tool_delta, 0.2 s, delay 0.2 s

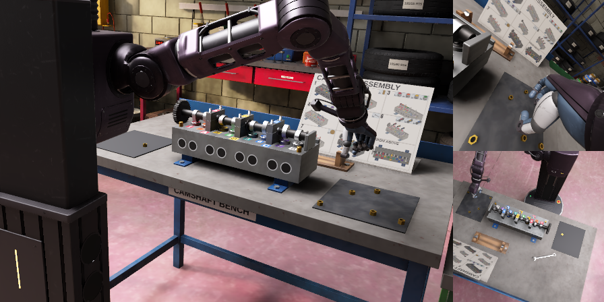R 328 323 1000, -2 100 3, 70 -1 72, 17, tips 13 18 90, 14 59 91, 5 37 62, -8 34 55, -18 33 50. Base. Camera 445, 2 31 95, 100 -5 0

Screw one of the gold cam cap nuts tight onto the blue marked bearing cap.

R393497547500498513501t500500500i500502500m500500501r500500500l500500499 B500500500
